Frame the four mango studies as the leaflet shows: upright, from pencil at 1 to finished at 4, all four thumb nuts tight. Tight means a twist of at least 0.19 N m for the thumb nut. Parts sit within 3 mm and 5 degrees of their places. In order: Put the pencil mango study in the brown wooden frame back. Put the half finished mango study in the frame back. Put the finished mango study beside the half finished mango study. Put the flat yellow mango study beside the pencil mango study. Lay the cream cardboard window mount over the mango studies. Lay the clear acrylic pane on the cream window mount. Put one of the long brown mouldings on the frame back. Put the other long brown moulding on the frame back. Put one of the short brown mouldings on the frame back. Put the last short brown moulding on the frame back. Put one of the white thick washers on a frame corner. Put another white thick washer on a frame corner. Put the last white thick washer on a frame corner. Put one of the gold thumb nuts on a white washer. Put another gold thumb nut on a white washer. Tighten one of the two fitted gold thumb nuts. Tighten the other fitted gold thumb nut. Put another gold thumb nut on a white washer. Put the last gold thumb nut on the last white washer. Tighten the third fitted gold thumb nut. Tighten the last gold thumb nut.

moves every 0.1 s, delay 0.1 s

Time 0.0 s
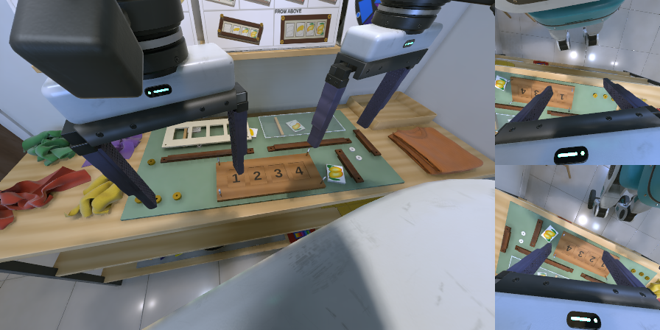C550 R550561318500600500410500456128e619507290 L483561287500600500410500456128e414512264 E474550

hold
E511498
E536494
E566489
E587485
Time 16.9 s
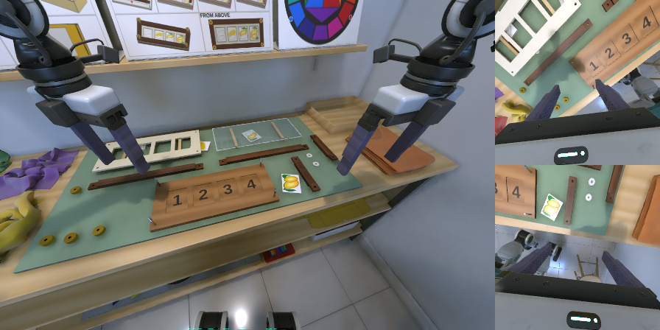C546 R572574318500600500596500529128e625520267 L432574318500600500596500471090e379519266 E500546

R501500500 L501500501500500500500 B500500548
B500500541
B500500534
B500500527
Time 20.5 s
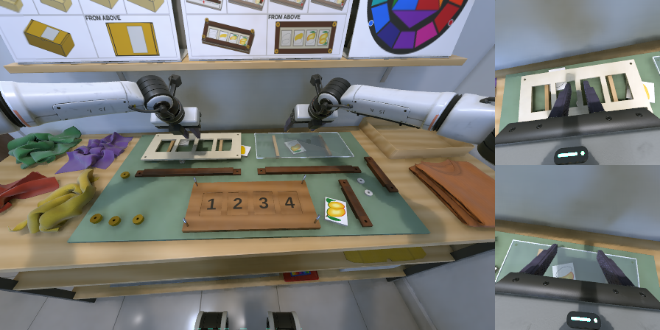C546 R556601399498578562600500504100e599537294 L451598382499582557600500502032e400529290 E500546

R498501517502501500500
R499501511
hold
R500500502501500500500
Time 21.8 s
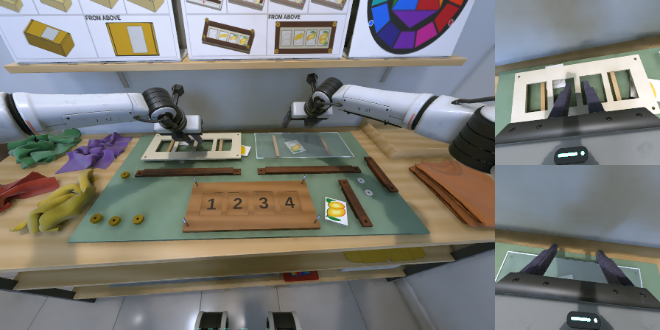C546 R555602406498577564600500503100e592539297 L451605381499582557600500502032e400532291 E500546

hold
hold
L500500500500500500493
hold
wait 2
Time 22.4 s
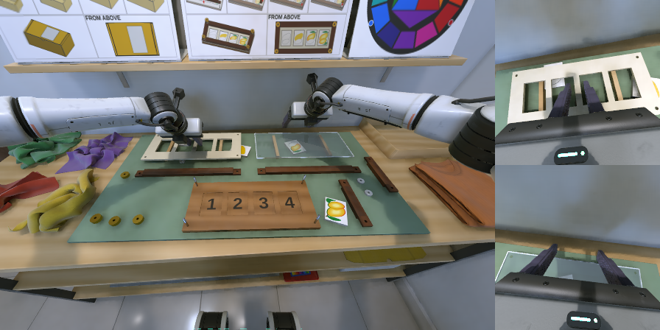C546 R555602406498577564600500502100e592539297 L451607381499582557600500502032e400533291 E500546

hold
L500500500500500500493
hold
L500500500500500500493
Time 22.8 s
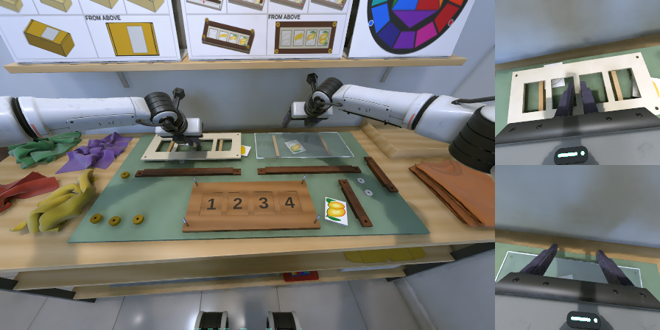C546 R555602406498577564600500502100e592539297 L451607381499582557600500502018e400533291 E500546

hold
L500500500500500500494
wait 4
L500497500
L500495500
L501493500
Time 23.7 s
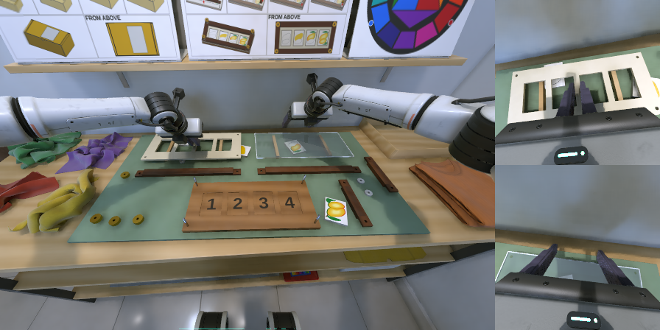C546 R555602406498577564600500502100e592539297 L451607381499582557600500502014e400533291 E500546

L500494499
L496496496
L491498492
L484499485
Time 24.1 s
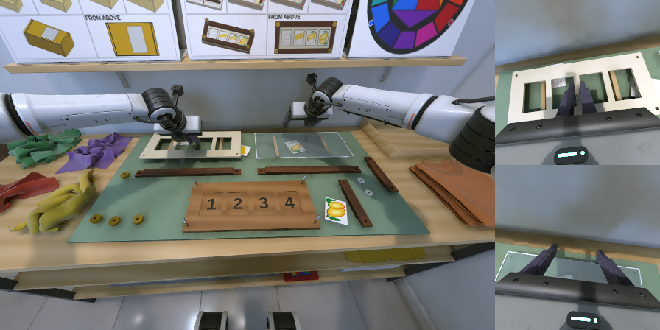C546 R555602406498577564600500503100e592539297 L450604380499582557600500502014e399532290 E500546

L478499479
L474499477
L475500477e477497478
L481500483
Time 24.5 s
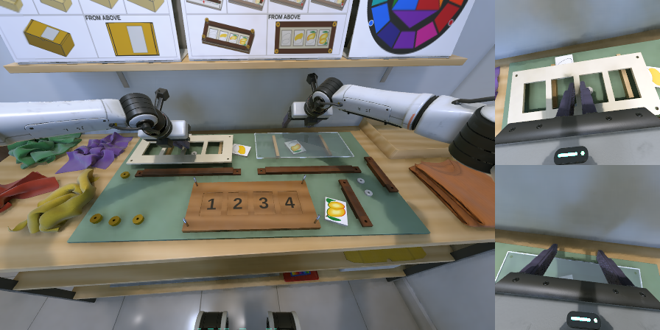C546 R555602406498577564600500503100e592539297 L441604373499582558600500502014e389532282 E500546

L489500489
L495503495
L498505499
L499506500
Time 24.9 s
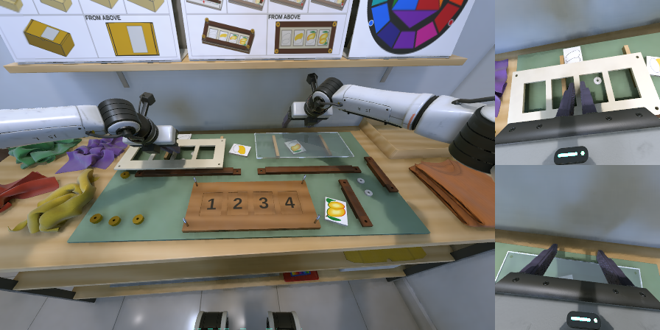C546 R555602406498577564600500503100e592539297 L436604367499582557600500502014e384532277 E500546

L500505500
hold
hold
L500500500
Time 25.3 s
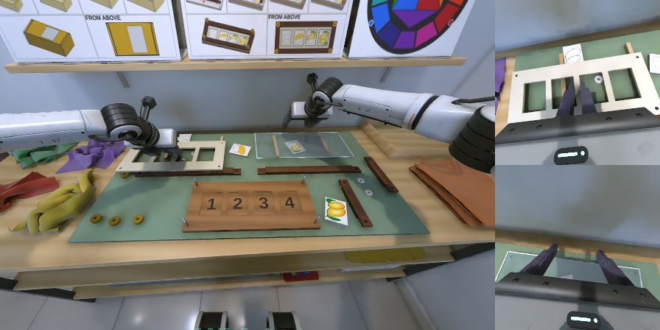C546 R555602406498577564600500502100e592539297 L436607367499582557600500502014e384533277 E500546

hold
L500500500500500500514
L500500500500500500513
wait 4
R500501500
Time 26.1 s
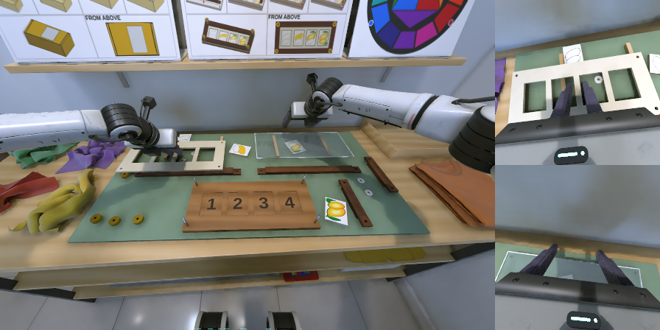C546 R555602406498577564600500503100e592539297 L436607367499582557600500502027e384533277 E500546

R500505499 L500498500
R500510499 L500495500
R500513500 L500494500
R500512500 L500494501
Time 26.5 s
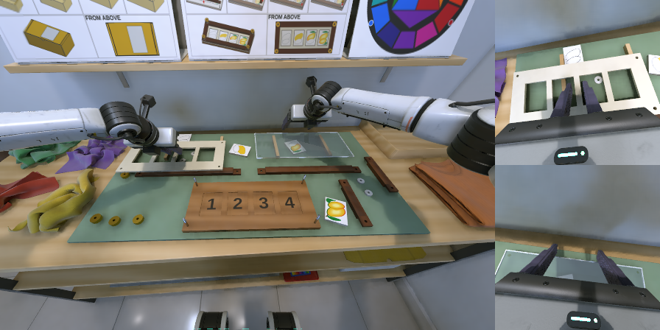C546 R555605405498577564600500502100e592540297 L436605367499582557600500502027e384533277 E500546

R500507497 L500495509
R500502493 L499496520500499500540
R501500488 L499497536
R501500484 L498497548500499500500
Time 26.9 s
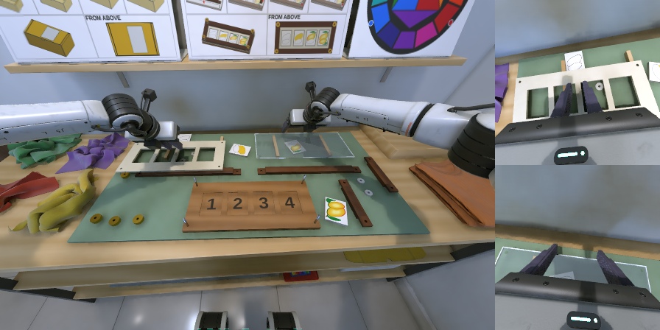C546 R555607403498576564600500502100e593541297 L435603373499582557600500503027e386532279 E500546

R500500483 L498500551e531504527
R500500483 L498503547501499500500e532504525
R501501482 L498504537e528506521
R501501481 L498503527501499501500e521509514
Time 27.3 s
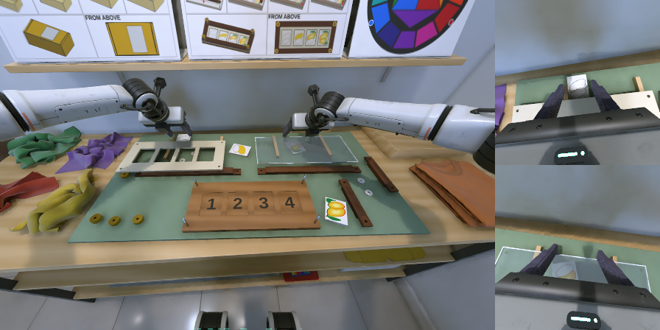C546 R555607396498576565600500502100e599540294 L434604394498582557600500504067e399534290 E500546

R500501481 L499502517e515506510
R500501483 L500502511e509504505
R501501483
R500501483
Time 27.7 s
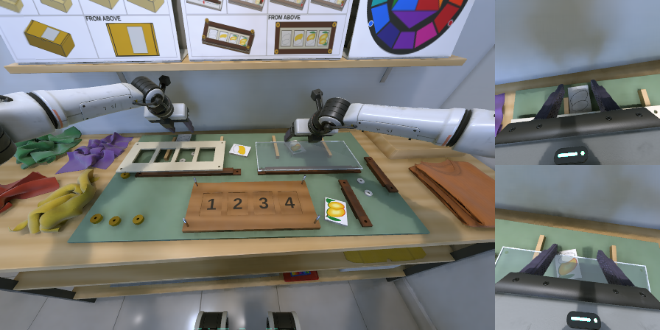C546 R555607388498576565600500502100e605539291 L434605401497582557600500505067e406536295 E500546

R500501485
R500500488
R500498494
R500495500
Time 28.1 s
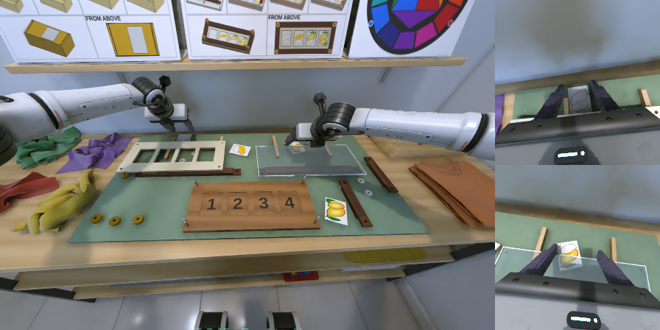C546 R556607382498576565600500502100e609538288 L434605401497582557600500505067e406537295 E500546

R500493502e498493501
R500493503
R499496502
hold
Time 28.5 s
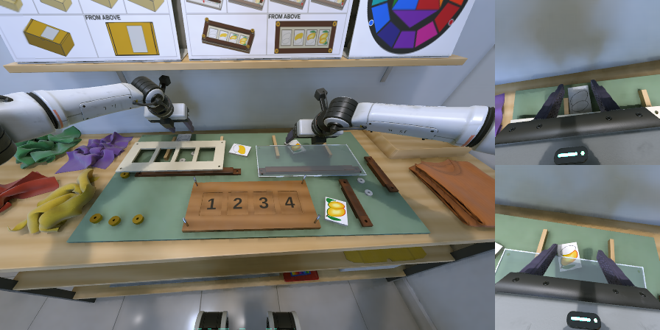C546 R556604383498577564600500502100e609536288 L434605401497582557600500505067e406536295 E500546

R500499500
hold
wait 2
L499504500
L499508500
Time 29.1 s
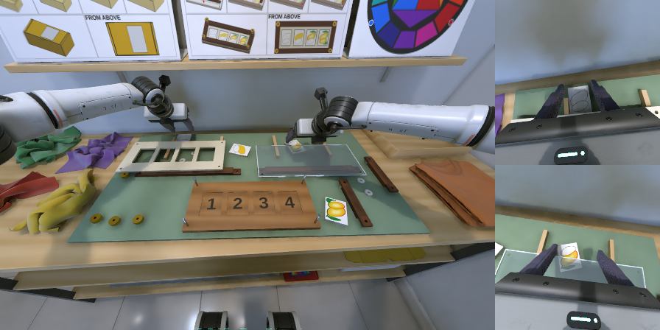C546 R556604383498577564600500502100e609536288 L434605401497582558600500505067e406536295 E500546

L499511500
L500511500
L501509500
L501506500
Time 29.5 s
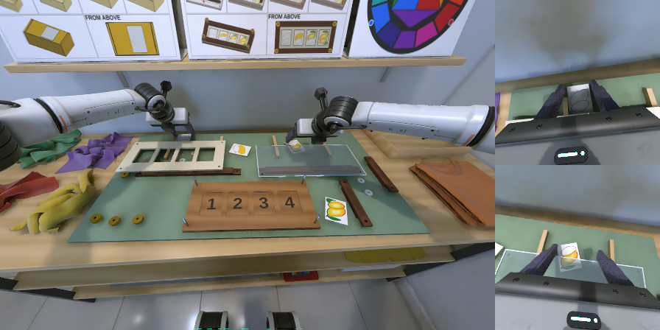C546 R556604383498577564600500502100e609536288 L434609401497582557600500505067e406538295 E500546

L500503500
hold
hold
L500500500500500500493
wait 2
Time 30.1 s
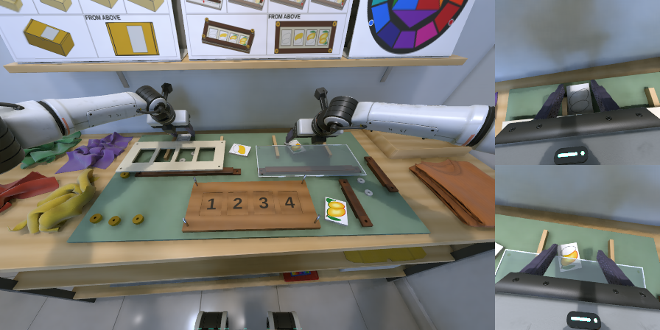C546 R556604383498577564600500502100e609536288 L434610401497582557600500505067e406539295 E500546

hold
L500500500500500500493
hold
L500500500500500500493
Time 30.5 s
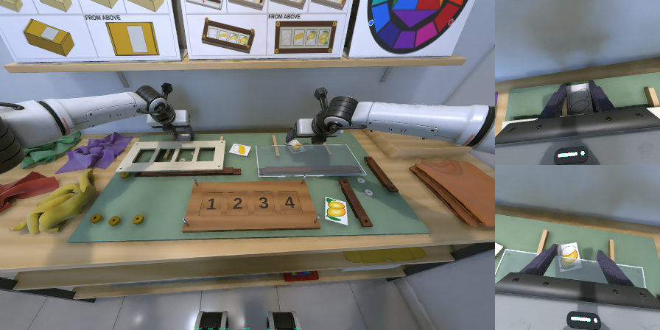C546 R556604383498577564600500502100e609536288 L434610401497582557600500505057e406539295 E500546

hold
L500500500500500500493
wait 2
R495500503497495499468 L501499502
R490501507494489499500 L503498505
R486501510491484499500 L504499507
R485502510490482498500 L504499507
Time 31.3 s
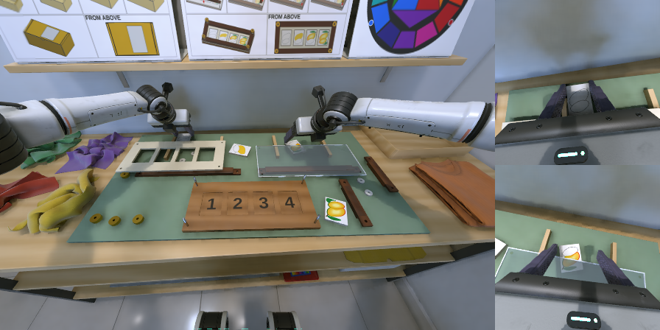C546 R553604385494579561599500510100e607535289 L435610402497582557600500505057e408539296 E500546

R486501508492484499500 L502496504
R491501505495489499500 L501493501
R496501502498494499500 L500487500
L500483500
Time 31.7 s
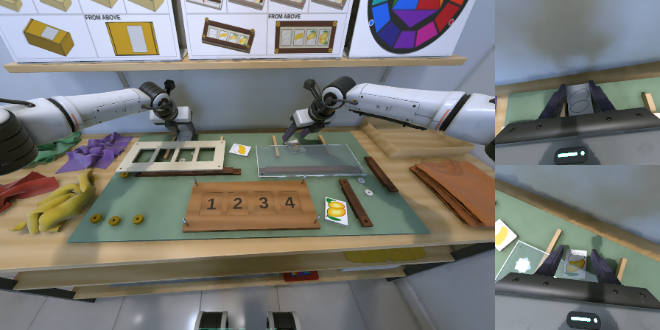C546 R548605388483586548595500532068e600537293 L436608404497582557600500505057e410539297 E500546

R501500500500500500500 L500485500
L500490498
L501495490
L504497478
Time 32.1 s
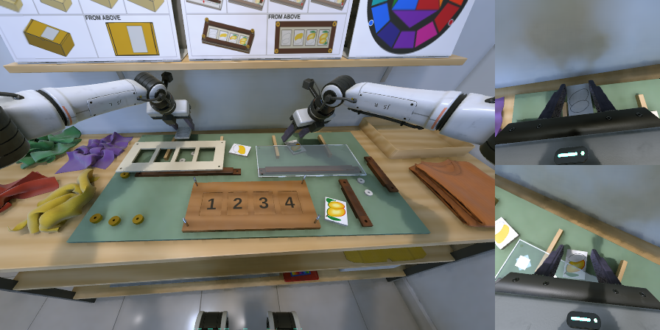C546 R548605388483587547594500534068e600537294 L436603403497582557600500505057e409537296 E500546

L508497460
L514495446e468484478
R500499500 L521493442e475483480
L528490445e484485485
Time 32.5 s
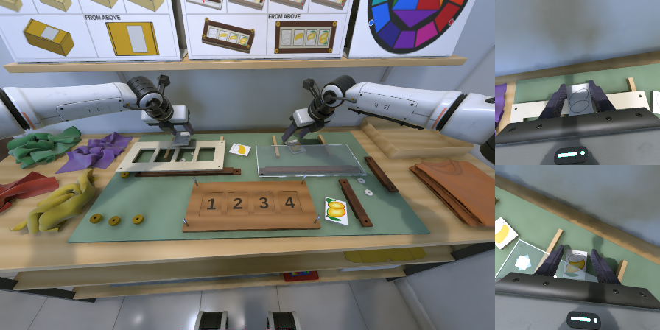C546 R548605388483587547594500534068e600537294 L439601388497581558600500505057e398532289 E500546

L532489446498501500500e491488490
L534488445e495487493
L534489445e500488497
L534490446499501500500e505489501
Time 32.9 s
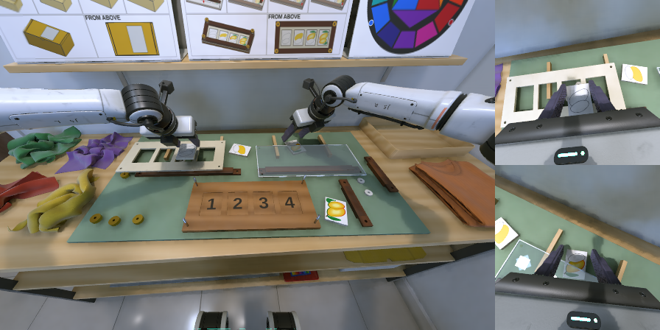C546 R548605388483587547594500534068e600537294 L452596364498581558600500504057e392526284 E500546

L533495445e508490504
L532500445e514492509
L530505450e518495513
L526509457e522498515
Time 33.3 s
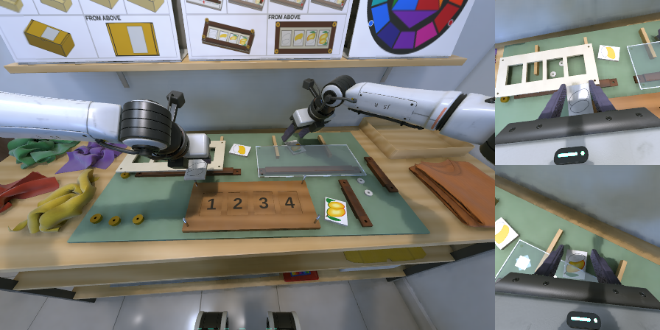C546 R548605388483587547594500534068e600537294 L466593340498581558600500503057e396522285 E500546

L518513469499501500500e518502512
L511516481
L507519489
L505520491
